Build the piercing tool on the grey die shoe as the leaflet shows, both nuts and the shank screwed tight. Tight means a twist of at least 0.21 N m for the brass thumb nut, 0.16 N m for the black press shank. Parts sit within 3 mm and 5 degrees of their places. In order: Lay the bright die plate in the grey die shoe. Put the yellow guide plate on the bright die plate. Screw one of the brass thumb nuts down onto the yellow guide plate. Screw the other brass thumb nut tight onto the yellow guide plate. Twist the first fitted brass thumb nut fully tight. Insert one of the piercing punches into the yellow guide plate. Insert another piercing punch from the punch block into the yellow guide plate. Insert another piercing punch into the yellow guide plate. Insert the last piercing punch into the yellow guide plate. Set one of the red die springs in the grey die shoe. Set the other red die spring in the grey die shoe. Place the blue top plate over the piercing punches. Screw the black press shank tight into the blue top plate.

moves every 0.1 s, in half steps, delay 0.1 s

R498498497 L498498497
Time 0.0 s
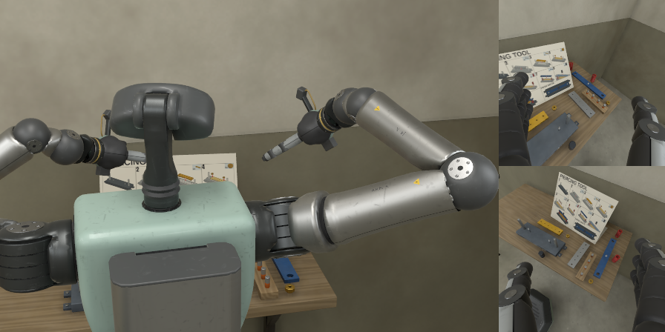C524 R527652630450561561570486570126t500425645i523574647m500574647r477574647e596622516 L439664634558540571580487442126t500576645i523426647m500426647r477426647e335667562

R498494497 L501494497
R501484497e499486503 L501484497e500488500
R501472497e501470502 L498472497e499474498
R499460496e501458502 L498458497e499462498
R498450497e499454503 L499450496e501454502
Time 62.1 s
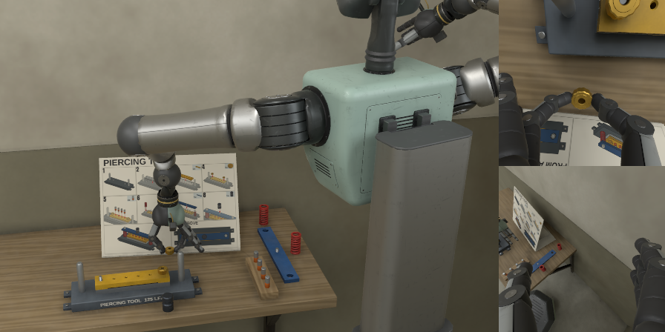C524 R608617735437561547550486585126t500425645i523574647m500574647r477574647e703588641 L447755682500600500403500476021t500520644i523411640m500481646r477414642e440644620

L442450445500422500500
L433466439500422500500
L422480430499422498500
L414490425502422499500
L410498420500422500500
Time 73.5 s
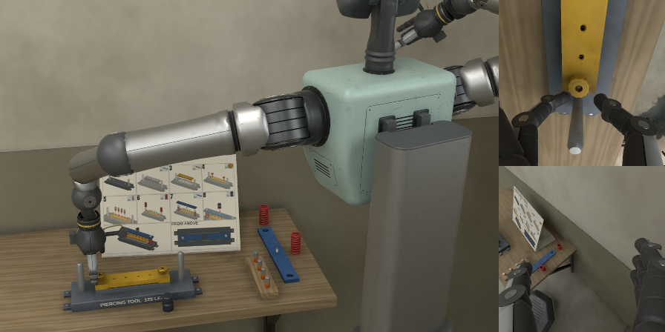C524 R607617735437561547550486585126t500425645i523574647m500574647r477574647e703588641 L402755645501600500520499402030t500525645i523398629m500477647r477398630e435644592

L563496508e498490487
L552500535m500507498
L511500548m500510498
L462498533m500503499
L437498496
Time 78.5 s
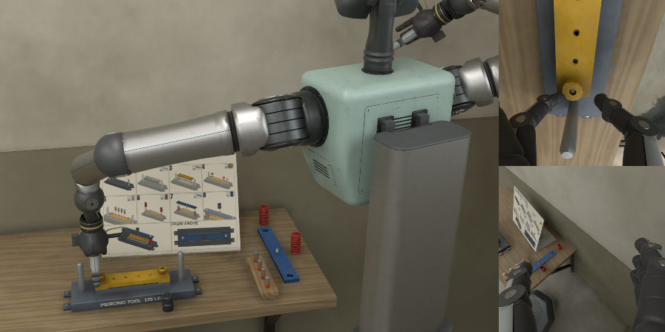C524 R606617734437561547550486585126t500425645i523574647m500574647r477574647e703588641 L405755644501600501521500402038t500525645i523398629m500469648r477398630e434643590

L511498548m500509498
L465496533m500504499
L438500501t500501500m500501500
L449498479t500497499
L486500476t500493498
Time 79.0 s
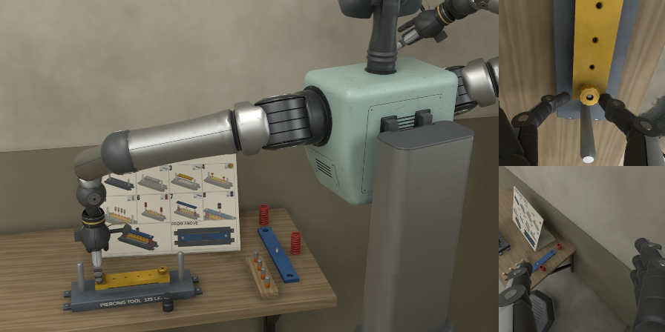C524 R608617735437561547550486585126t500425645i523574647m500574647r477574647e703588642 L402755650501600499521499402035t500530646i523398629m500477646r477398630e435645597

L518502481t500496499
L533502495500494500500
L526500502500460500500
L510498501500426500500t500501500
L502498499500410500500e502506499
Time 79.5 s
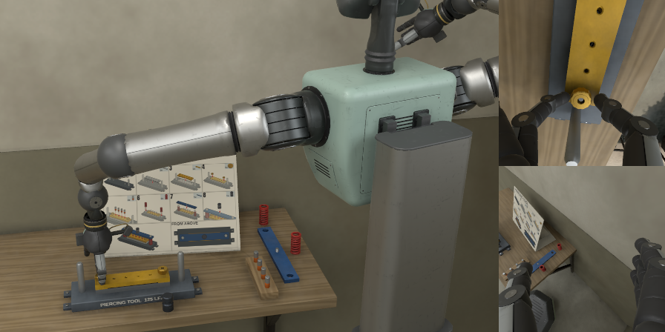C524 R608617734437561547550486585126t500425645i523574647m500574647r477574647e703588641 L405756647501600500539499408030t500525645i523398629m500477647r477398630e435645593

L499500498500414500500
L501500497500446500500
hold
hold
Lt500499500
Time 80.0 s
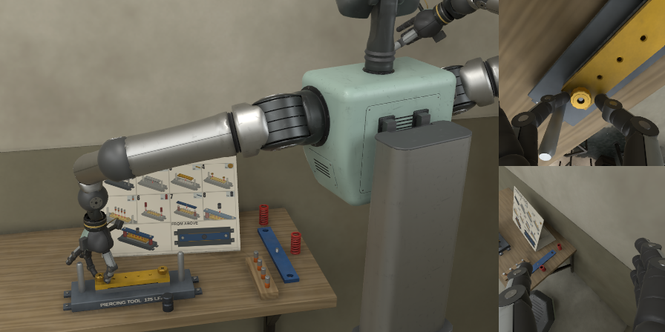C524 R607617735437561547550486585126t500425645i523574647m500574647r477574647e703588641 L405756647501600500579499438031t500526645i523398629m500477647r477398630e435646592

L502498499500500500500m500502500
L500498500t500495500m500505500
hold
Lm500500499
Lt500495500m500499499
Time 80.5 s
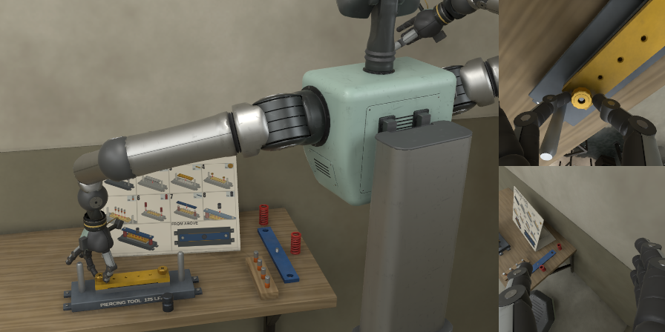C524 R607617735437561547550486585126t500425645i523574647m500574647r477574647e703588641 L405756647501600500579499438026t500522645i523398629m500478646r477398630e435646592

L502498499t500489496i500502502m500519493r500502502
Lt500478490i500506505m500536483r500506505
L500498500500502500500t500469483m500547471
L502498499500508500500i500506505m500545472r500506505
L502498499501514502500i500506505r500506505
L502498499501518502500i500507505r500507505
L502498499500518500500i500507505r500507505
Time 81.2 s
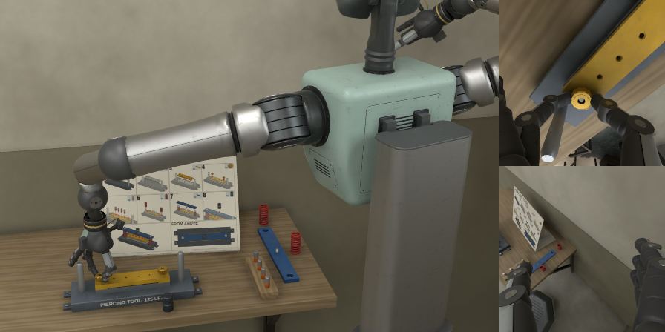C524 R607617735437561547550486585126t500425645i523574647m500574647r477574647e703588641 L405756648501600500575499434021t500519644i523404635m500481646r477405635e435646592

L500498500500518500500
L500496500500518500500i500506503r500505503
L500496500500520500500
L502498499500518500500
L502498499500514500500i500506503r500503502
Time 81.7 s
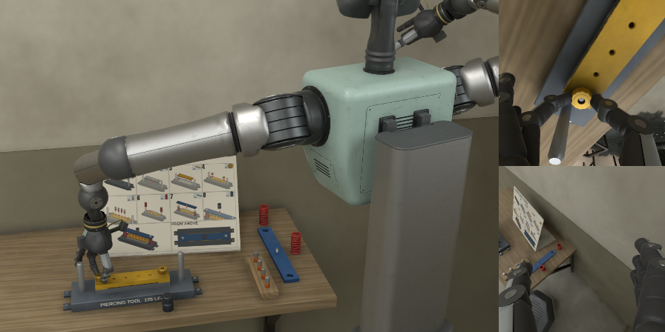C524 R607617735437561547550486585126t500425645i523574647m500574647r477574647e703588641 L405756647501600500563499422020t500519644i523414641m500482645r477413641e435646592

L502496499500510500500i500506503r500503502
L502498499500508500500
L502498499500508500500i500504502r500501500
L502496499500508500500
L502498499500498500500
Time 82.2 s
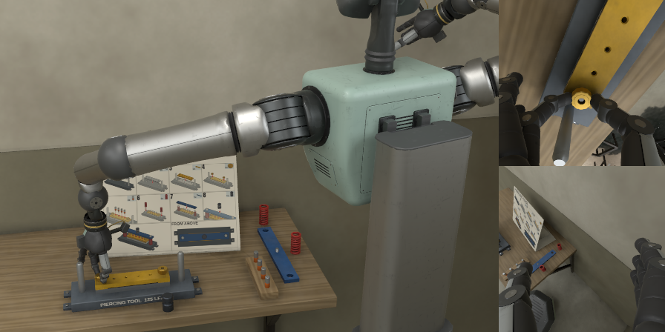C524 R607617735437561547550486585126t500425645i523574647m500574647r477574647e703588641 L405756648501600500556500417020t500519644i523421644m500481645r477417643e435646592

L502498499500496500500r500502501
hold
Lr500504502
hold
Lt500477489m500535481r500501500
L502500499t500492497m500513496r500499500
Lt500501500m500500501r500498499
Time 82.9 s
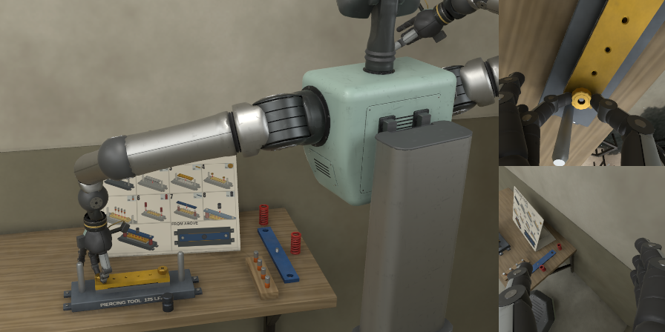C524 R607617735437561547550486585126t500425645i523574647m500574647r477574647e703588641 L405756648501600500557500418021t500520644i523422645m500481646r477419644e435646592

Lm500499500
L502498499
L501496497t500501500m500500499
L501492497t500502500m500498500
L502478499t500507500i500492496m500494500r500493496
L506464498t500509500i500486492m500493500r500486492
L523454502500494500500t500507500i500481488m500495500r500487491
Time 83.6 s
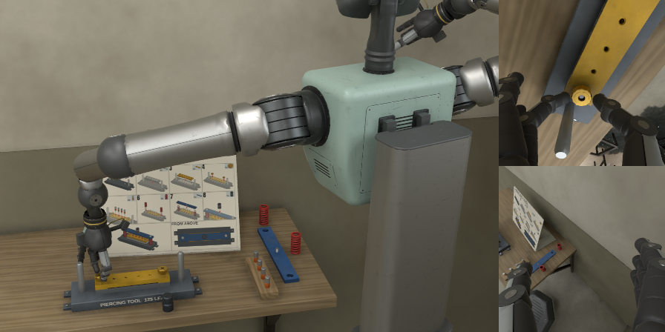C524 R607617735437561547550486585126t500425645i523574647m500574647r477574647e703588641 L405753648501600500556500417031t500525644i523419644m500476646r477416642e435645591

L544450509500488500500t500503500i500485490r500488491
L576466516500484500500i500489492r500491492
L601486521500480500500i500493494r500492494
L613500521500478500500
L609506523500480500500i500497497
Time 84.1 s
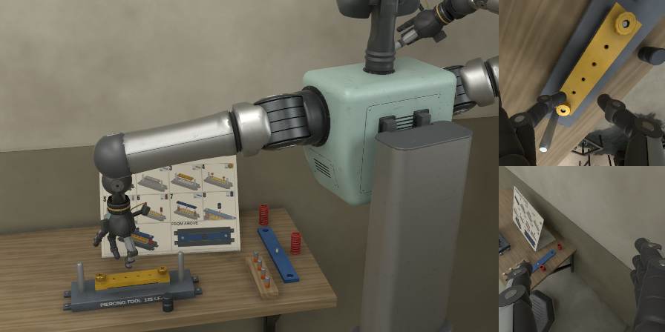C524 R607617734437561547550486585126t500425645i523574647m500574647r477574647e703588641 L423745651500600500567500426039t500529644i523400631m500472646r477398630e434642586

L594512519500482500500e501510516
L575512515502484499500
L557512510502486499500
L542510505499490498500
L524504503
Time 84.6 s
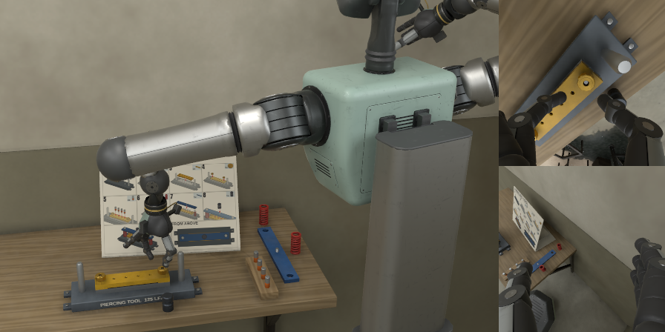C524 R607617735437561547550486585126t500425645i523574647m500574647r477574647e703588642 L444748655500600500578500437039t500529644i523398629m500472646r477398629e435645589

hold
hold
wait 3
L499500498
hold
L501500497
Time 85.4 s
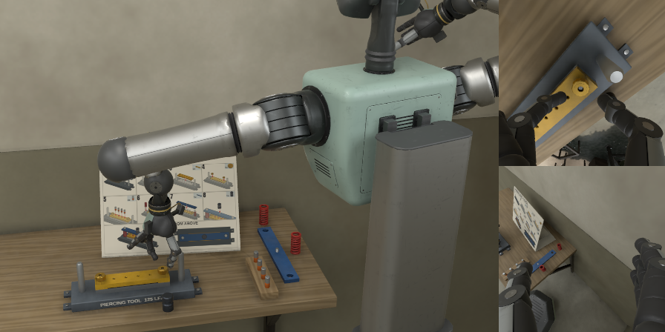C524 R607617735437561547550486585126t500425645i523574647m500574647r477574647e703588641 L446749656500600500578500438039t500529644i523398629m500472646r477398629e435646591

hold
hold
L502510499
L500520500
L500526500
L499524498
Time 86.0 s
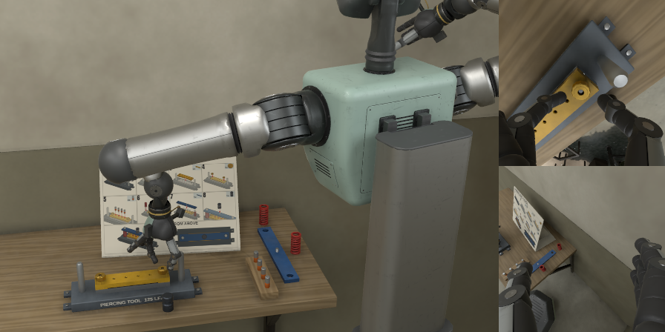C524 R607617735437561547550486585126t500425645i523574647m500574647r477574647e703588641 L446752656500600500578499438039t500529644i523398629m500472646r477398629e436647591

L501520497
L501514497
hold
hold
L500498500
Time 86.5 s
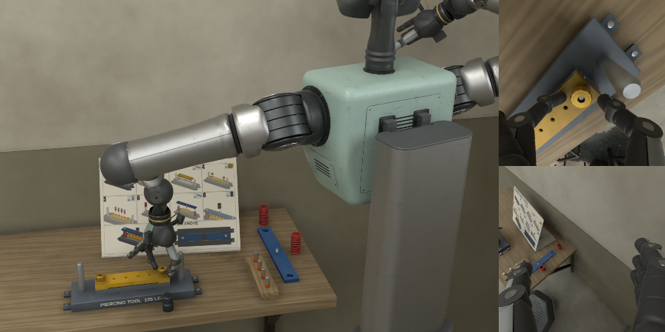C524 R607617735437561547550486585126t500425645i523574647m500574647r477574647e703588641 L446756656500600500578500438039t500529644i523398629m500472646r477398629e436649592

hold
Lm500501500
L502498499t500496500m500504500
hold
Lm500504500
Lt500496501m500504501
Lt500496501m500504501
Lm500504500
Lt500495500m500506500
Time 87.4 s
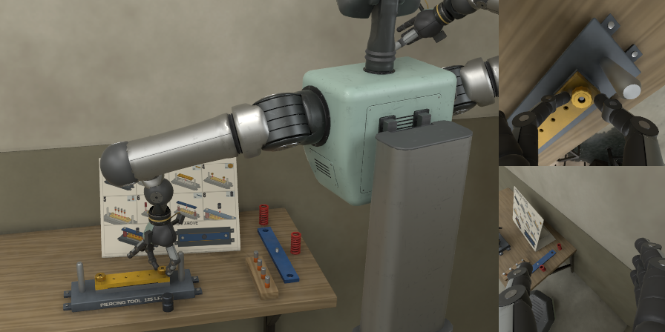C524 R607617735437561547550486585126t500425645i523574647m500574647r477574647e703588641 L446756656500600500578500438029t500525645i523398629m500478647r477398629e436649592

Lt500494500m500501500
hold
Lt500488496i500501501m500519493r500501501
Lt500477489i500503503m500537480r500504503
Lt500469482i500505504m500548468r500507506
Li500506505m500546469r500507505
Lt500469483i500506505m500547469r500506505
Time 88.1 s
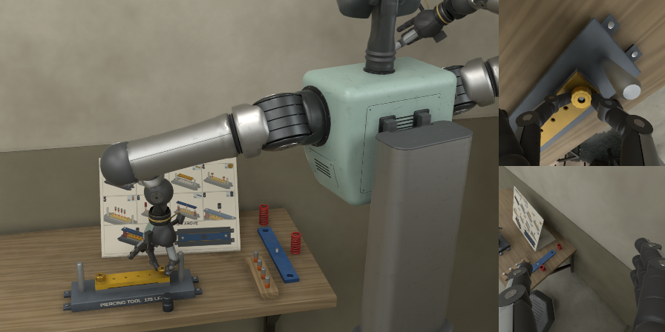C524 R607617735437561547550486585126t500425645i523574647m500574647r477574647e703588641 L446756656500600500578499438020t500519645i523400631m500481646r477401632e436650592

Li500506505r500506505
Li500507505r500507504
Li500507504r500506504
L500498500500502500500i500507504r500505503
L500498500500510500500i500507504r500507504
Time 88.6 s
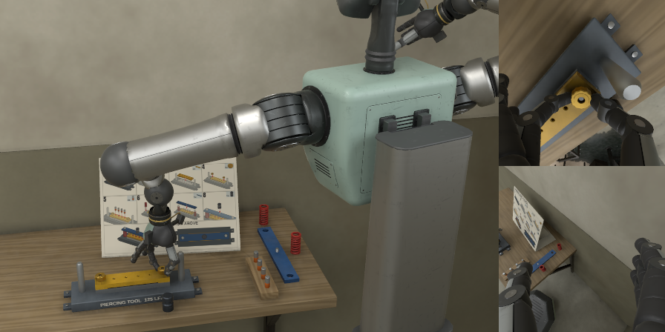C524 R607617735437561547550486585126t500425645i523574647m500574647r477574647e703588641 L446756656500600500578500438020t500519644i523409638m500481646r477411640e436650592

L500496500499518498500i500507504r500505503
L500496500499522498500
L500498500500520500500i500506503r500503501
L503496501502520499500i500505503r500502501
L504496502502520499500
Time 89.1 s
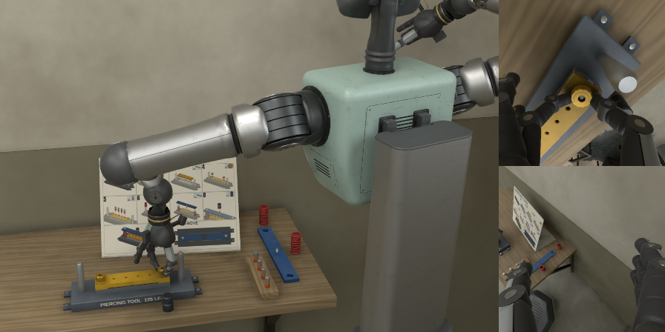C524 R607617735437561547550486585126t500425645i523574647m500574647r477574647e703588642 L445756656501600499569499428019t500519644i523418643m500482646r477417643e436649592

L506498501500520500500r500503501
L507496503500520500500
L507496503500522500500
L507498503502522499500
L509498503502522499500
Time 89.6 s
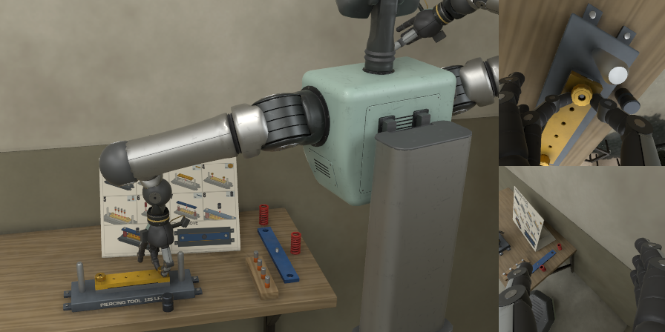C524 R607617734437561547550486585126t500425645i523574647m500574647r477574647e703588642 L445756656500600499555499417018t500519644i523422645m500483646r477421645e436649592

L503498501500500500500
Lm500544470r500501500
L514496503m500540473
Lt500478488m500527481
hold
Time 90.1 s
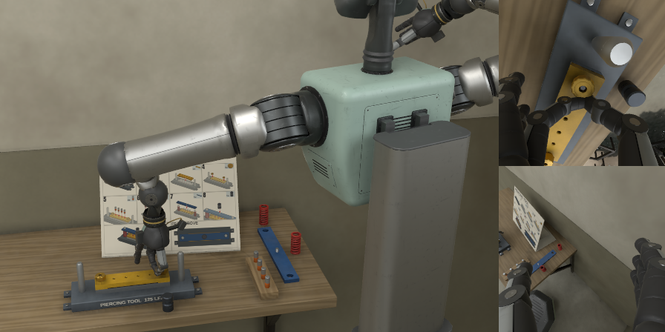C524 R606617734437562547550486585126t500425645i523574647m500574647r477574647e703588642 L442757654500600499553499415000t500509640i523422645m500500639r477422645e436649591

Lm500528480
Lt500477487m500530479
hold
Lt500483491i500496498m500523486r500495498
L522498512t500499499i500487493m500502499r500485492
Lt500515503i500482489m500481505r500480489
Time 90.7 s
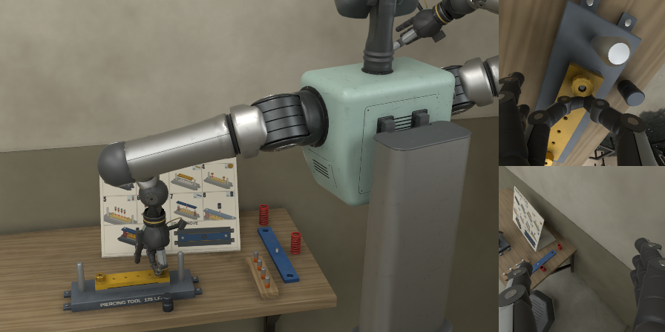C524 R607617734437561547550486585126t500425645i523574647m500574647r477574647e703588641 L442757654500600499552499415000t500508642i523420645m500499641r477420644e436649591

L522496512t500518503i500484490m500476505r500481488
Lt500520504i500488491m500473506r500487491
L520494515502500499500t500512502i500491492m500472505
L522496522503484498500t500505501m500473505r500497497
L518500512500464500500t500501500i500496496m500491501r500497497
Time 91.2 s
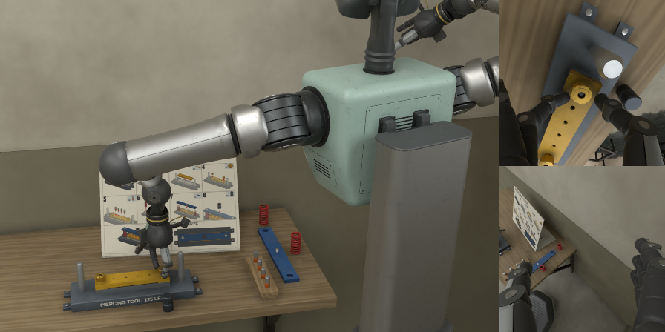C524 R608617734437561548551486585126t500425645i523574647m500574647r477574647e703588641 L445756656500600500553499415036t500526645i523402633m500473647r477400631e436649592

L517500508502454499500t500499500m500504500
L515496504501456497500m500509499
L510498501501470497500m500508499
Li500494494
L503498498500498500500
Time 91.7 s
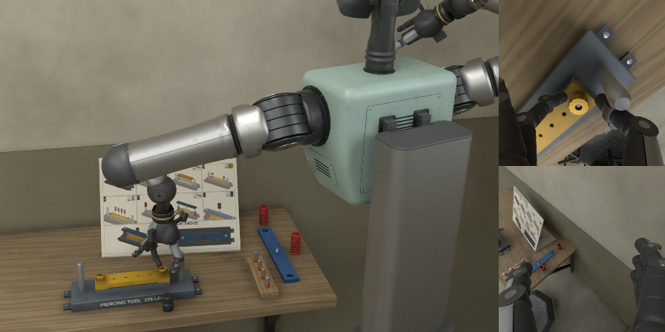C524 R607617734437561547550486585126t500425645i523574647m500574647r477574647e703588641 L448756658502600500578499438034t500526645i523402633m500474647r477400632e437651593

L502498499
Lt500498500i500496496m500501500r500497498
L494500494t500495500m500504500
L484500487t500494500m500505500
L485500488499498503500t500494500m500505500
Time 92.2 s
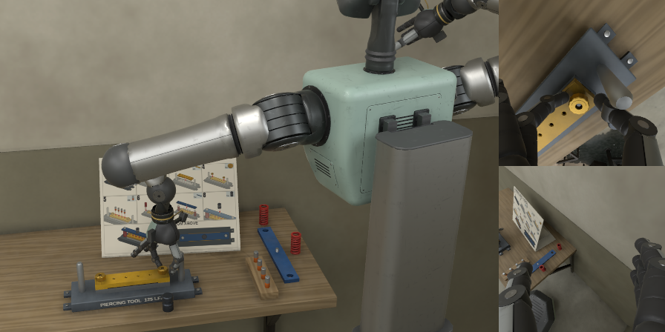C524 R607617735437561547550486585126t500425645i523574647m500574647r477574647e703588641 L448756657502600500578499438029t500524645i523401633m500477647r477398630e437651593

L493500493t500494500m500501500
L501500497500500500500t500496498m500505498
Lt500484493i500498498m500524490r500504503
Lt500473486i500501501m500540478r500506505
L499498498500504500500t500469483i500504503m500545472r500506505
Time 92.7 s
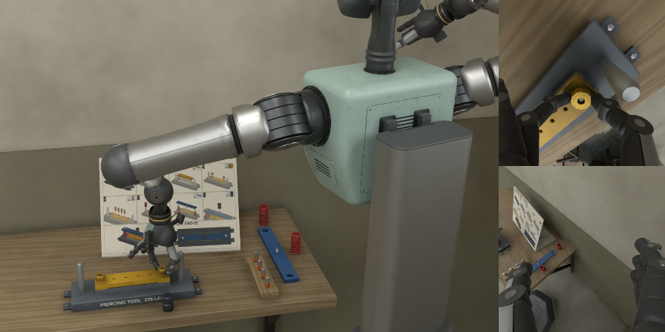C524 R608617735437561547550486585126t500425645i523574647m500574647r477574647e703588641 L446756656501600500579499438022t500520645i523402633m500480646r477399631e436650592

L498498497500510500500i500505504r500506505
L498498497500514500500t500469483i500506504m500544472r500506505
L499498498500516500500i500506504r500507505
L499498498500512500500r500507504
L499498498500508500500i500505503r500507504
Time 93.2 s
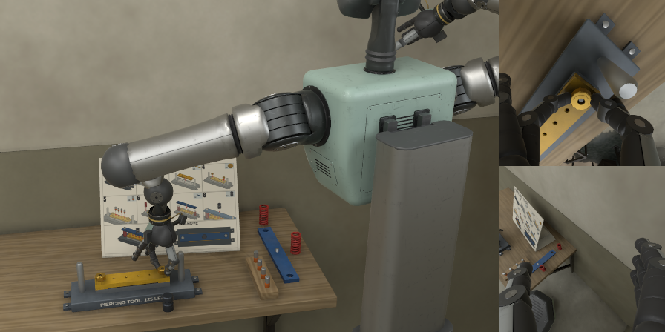C524 R608617735437561547550486585126t500425645i523574647m500574647r477574647e703588641 L446756656501600500573499431020t500519644i523410639m500481646r477408638e436650592

L501500497500498500500i500505503r500507504
Li500505503r500507504
Li500504502r500507504
hold
Li500503501r500504502
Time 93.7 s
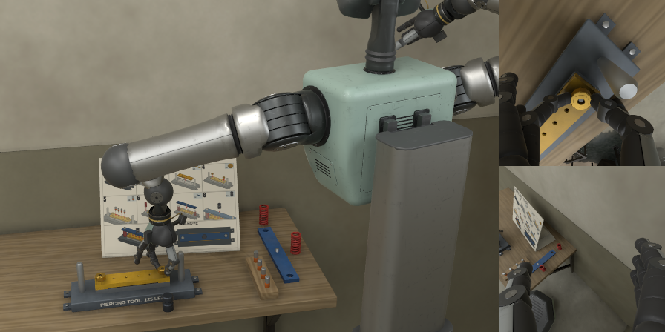C524 R608617735437561547550486585126t500425645i523574647m500574647r477574647e703588641 L446756656501600500574499432020t500519644i523416643m500481646r477419644e436650592

Lt500483493i500501500m500525489r500501500
Lt500501500i500498499m500501500r500498499
Lm500500501
Lt500501500m500499500
L500498500
L500496500t500501500m500500499
L502486499t500505500i500499500m500496500r500498499
L502468499t500510500i500491494m500491500r500489493
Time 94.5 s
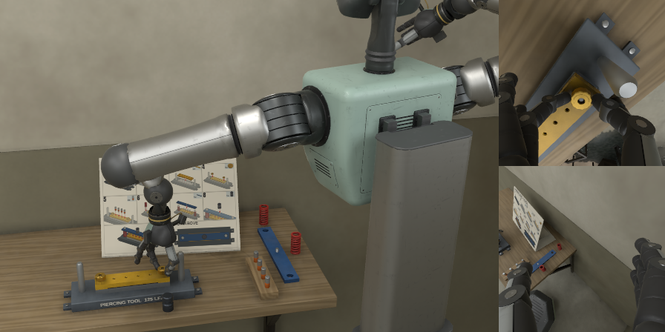C524 R607617735437561547550486585126t500425645i523574647m500574647r477574647e703588641 L446756656501600499573499432026t500522645i523415642m500478646r477418644e436650592

L508454497505510504500t500513500i500488492m500489500r500486492
L519448497511526512500t500509500m500493500r500487491
L530446494515544519500i500490492r500488491
L542446494516556523500i500493494
L556452494514566524500r500494495
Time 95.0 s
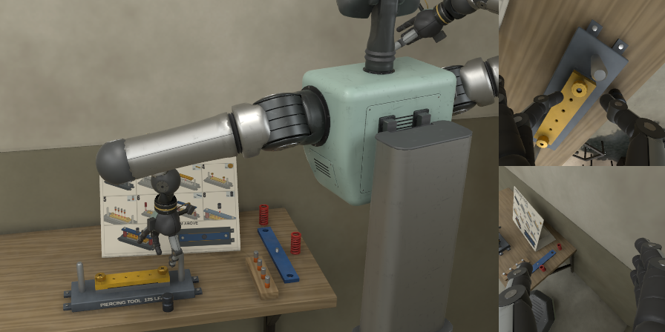C524 R607617735437561547550486585126t500425645i523574647m500574647r477574647e703588641 L449745656494600507559509420047t500533645i523403634m500468646r477404634e435645586

L569464495508570523500i500497497
L583476495502572518500
L593488495499572513500i500499499
L602498494497572509500e500516536
L605500492495572511500e500524550
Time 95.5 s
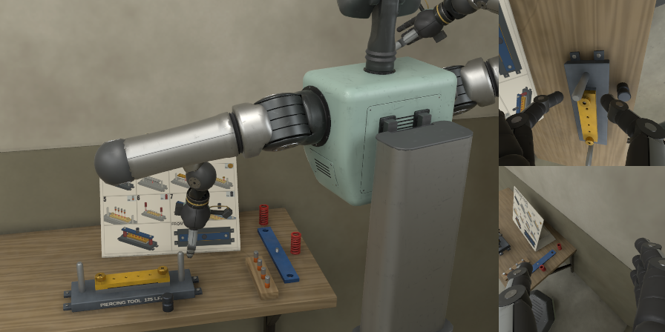C524 R607617735437561547550486585126t500425645i523574647m500574647r477574647e703588642 L469736655486597522496521402048t500534645i523398629m500468646r477398629e435645584

L602498494496572512500
L604500493498572511500
L605502492498572511500e514526585
L601506492499572513500e515508608
L589514496501572516500e521504611
